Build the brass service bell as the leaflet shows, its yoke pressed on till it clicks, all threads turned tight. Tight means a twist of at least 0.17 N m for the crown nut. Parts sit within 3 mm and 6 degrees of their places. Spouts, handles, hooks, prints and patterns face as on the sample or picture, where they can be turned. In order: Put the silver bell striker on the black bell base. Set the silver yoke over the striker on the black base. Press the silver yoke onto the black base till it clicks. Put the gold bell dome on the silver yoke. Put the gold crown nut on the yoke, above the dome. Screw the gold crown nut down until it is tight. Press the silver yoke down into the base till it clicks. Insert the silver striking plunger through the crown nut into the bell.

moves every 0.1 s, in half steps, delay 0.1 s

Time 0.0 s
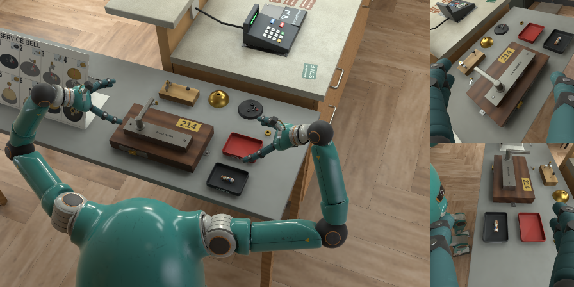C551 R519813498426556537537489592126t500425646i512574647m488574647e572840431 L405810538577554534525525406126t500575645i512426647m488426647e320841516

hold
B500499495
B500498484
B501497468
B501495453
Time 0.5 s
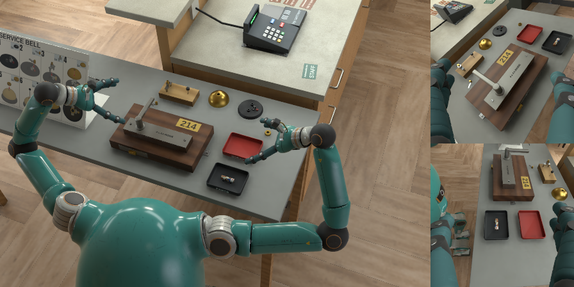C551 R524813492428556542543489589126t500425646i512574647m488574647e573840424 L413810540579554529518525405126t500575645i512426647m488426647e326841522

B501493442
B501492435
B502492431
B502492431
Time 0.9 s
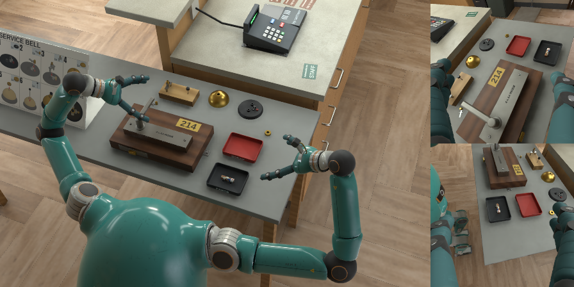C551 R538813474436556554558489581126t500425646i512574647m488574647e574840397 L437810541582554515502524403126t500575645i512426647m488426647e350841539

B501492436
B501493445
B501495456
B500497470
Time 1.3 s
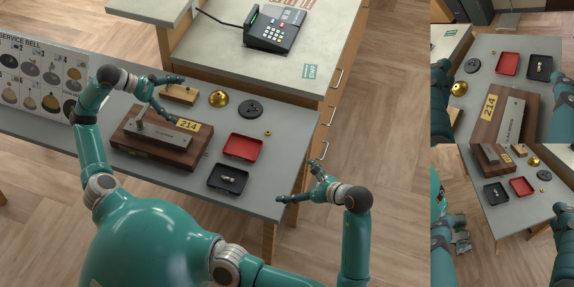C551 R548813454447555564571489569126t500425646i512574647m488574647e570840372 L460810537584555501485525404126t500575645i512426647m488426647e374841551

B500498486
hold
hold
hold
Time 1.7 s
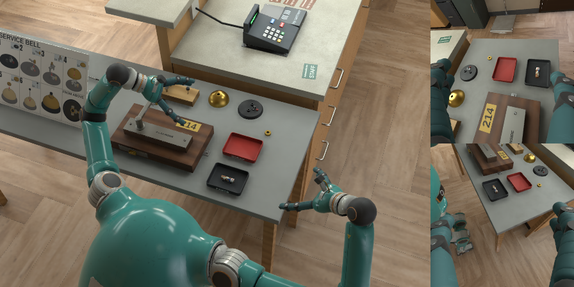C551 R550813452448556565573489568126t500425646i512574647m488574647e569840369 L463810537584554499483525405126t500575645i512426647m488426647e377841552

hold
hold
hold
L498488504490494502500t500493500i500507500m500507500
L494476513479486508500t500488500i500512500m500512500
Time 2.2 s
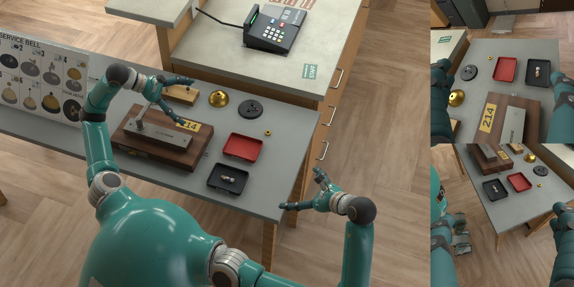C551 R549813452448556565573489568126t500425646i512574647m488574647e569840369 L463809537584555499483524404126t500575646i512426647m488426647e378840552

L483470532461472512500t500489500i500511500m500511500
L470470552445460518500t500491500i500511500m500511500
L461478568439452522500t500493500i500511500m500511500
L460488574439446522500t500494500i500511500m500511500e481452484
